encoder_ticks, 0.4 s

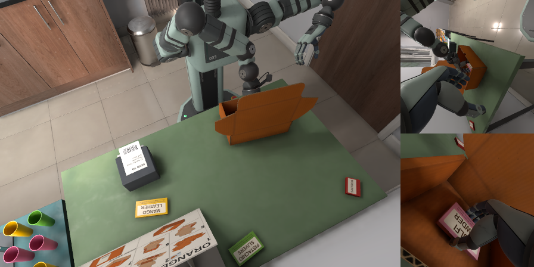R joints 143 -8 55 113 54 -3 33, 454 12 18, 1 0 -100, 99 -15 1, 53, tips 12 5 104, 18 70 106, 3 70 105, -10 70 102. L joints 160 86 70 131 72 -39 -123, 356 261 155, 51 -1 -86, 1 100 0, 60, tips 12 -3 104, 18 -76 105, 3 -75 105, -11 -76 102. Torso joints 517. Base. Camera 894 -317 821, -50 11 -86, 35 93 -9
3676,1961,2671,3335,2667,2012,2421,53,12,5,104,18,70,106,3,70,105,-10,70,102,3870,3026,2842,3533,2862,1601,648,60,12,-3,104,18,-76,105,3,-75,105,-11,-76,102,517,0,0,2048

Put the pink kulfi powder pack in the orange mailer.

3673,1959,2670,3334,2666,2014,2422,54,12,4,104,18,71,106,3,71,105,-10,71,102,3870,3026,2842,3534,2862,1601,648,60,12,-3,104,18,-75,105,3,-75,105,-11,-76,102,517,0,0,2048
